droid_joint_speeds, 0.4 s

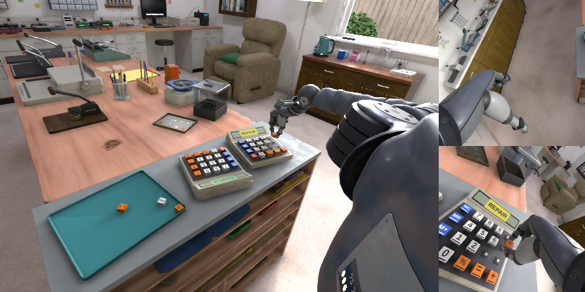R joints 102 138 -105 103 64 -51 28, 162 -724 76, 0 1 -100, 58 -82 0, 6, tips 15 32 124, 15 62 125, 7 45 63, -10 43 56, -22 42 51. L joints 87 51 -60 120 68 -99 61, 503 197 294, 0 0 -100, -100 0 0, 96, tips 15 12 123, 21 -106 124, 4 -106 125, -13 -107 122, -28 -104 102. Torso joints 616. Base. Camera 255 123 534, 13 -83 -55, -98 -19 6

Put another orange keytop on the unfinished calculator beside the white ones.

[0.00, 0.00, 0.00, 0.00, -0.01, -0.01, 0.01, 1.00, 0.000, 0.000, 0.000, 0.000, 0.000, 0.000, 0.000, 0.000, 0.000, 0.000, 0.000, 0.000, 0.000, 0.000, 0.000, 0.00, 0.00, 0.00, 0.00, 0.00, 0.00, 0.00, 0.00, 0.000, 0.000, 0.000, 0.000, 0.000, 0.000, 0.000, 0.000, 0.000, 0.000, 0.000, 0.000, 0.000, 0.000, 0.000, 0.000, 0.000, 0.000, 0.000]
